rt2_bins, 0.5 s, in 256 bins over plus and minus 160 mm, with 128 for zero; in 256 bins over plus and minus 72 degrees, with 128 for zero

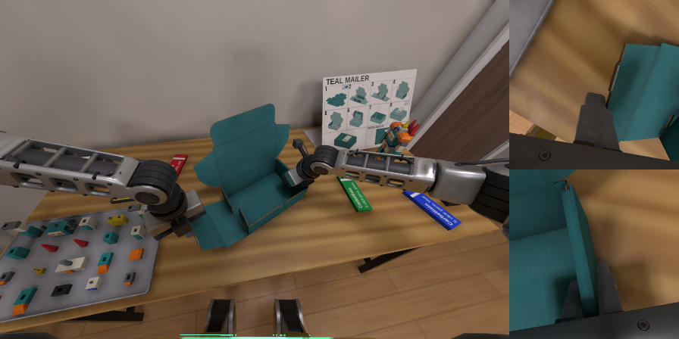R 506 -118 780, 40 28 -87, 57 -82 0, 9. L 293 171 828, 0 0 -100, 57 -82 0, 0. Base. Head 0 48. Camera 118 1 1265, 67 0 -74, 0 -100 0

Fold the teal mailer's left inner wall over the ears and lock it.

0 128 128 128 128 128 128 255 151 95 165 128 128 128 254 128 128 128 128 128
